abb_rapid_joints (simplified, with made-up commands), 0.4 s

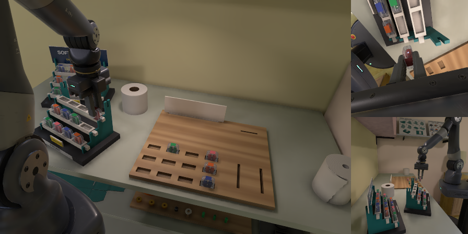R joints -23 20 110 0 50 -68, 369 127 907, 1 -1 -100, 100 1 1, 15. Torso joints 463. Base. Camera -40 -365 1320, 72 39 -58, 50 -86 5
MoveAbsJ [-22.5,19.8,110.5,-0.5,49.5,-67.6], v10, fine, tool0;
g_MoveTo 15.5;
Set_torso [463.2];
Set_base [0.0,0.0,0.0];

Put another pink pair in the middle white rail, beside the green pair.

MoveAbsJ [-30.1,25.4,108.7,0.2,45.4,-58.5], v150, fine, tool0;
g_MoveTo 13.7;
